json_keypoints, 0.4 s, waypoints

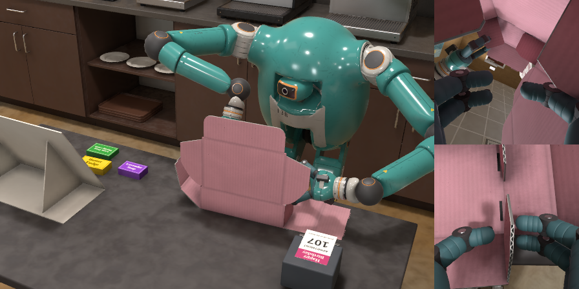R 477 -121 64, 50 -2 -86, 8 -99 6, 21, tips 0 -21 129, 12 17 130, -12 17 130. L 528 106 98, -1 -99 -16, 91 6 -41, 28, tips 0 23 130, 12 -22 131, -12 -22 131. Base. Camera 1756 504 910, -79 -39 -48, -45 89 1
{"right": {"points": [416.9, -119.4, 167.5, 475.5, -100.9, 62.4, 478.8, -141.6, 65.1], "thumb": [0.0, -21.1, 129.2], "index": [11.5, 17.0, 130.4], "middle": [-11.5, 17.0, 130.4]}, "left": {"points": [528.8, 224.1, 117.2, 549.8, 107.1, 88.3, 506.3, 104.2, 107.8], "thumb": [0.0, 22.9, 129.5], "index": [11.5, -21.7, 130.6], "middle": [-11.5, -22.2, 131.0]}, "base": [0.0, 0.0, 0.000]}

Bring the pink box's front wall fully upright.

{"right": {"points": [416.9, -119.8, 166.9, 476.2, -107.2, 62.4, 478.5, -134.9, 64.1], "thumb": [0.0, -14.9, 129.3], "index": [11.5, 9.1, 130.4], "middle": [-11.5, 9.2, 130.4]}, "left": {"points": [529.1, 224.7, 112.1, 550.5, 107.5, 83.1, 505.4, 104.7, 104.3], "thumb": [0.0, 24.6, 129.9], "index": [11.5, -21.5, 131.1], "middle": [-11.5, -22.4, 131.1]}, "base": [0.0, 0.1, 0.000]}
